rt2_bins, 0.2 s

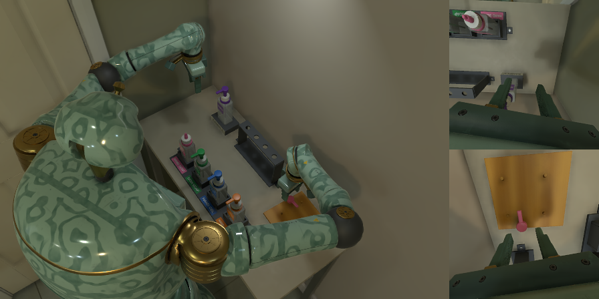R 473 -285 893, 1 0 -100, -95 31 0, 44. L 595 172 1052, 0 -1 -100, 57 82 0, 48. Base. Camera -161 -427 2025, 48 31 -82, 53 -85 -1

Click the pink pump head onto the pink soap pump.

0 130 125 125 128 128 135 153 128 128 128 128 128 128 144 128 128 128
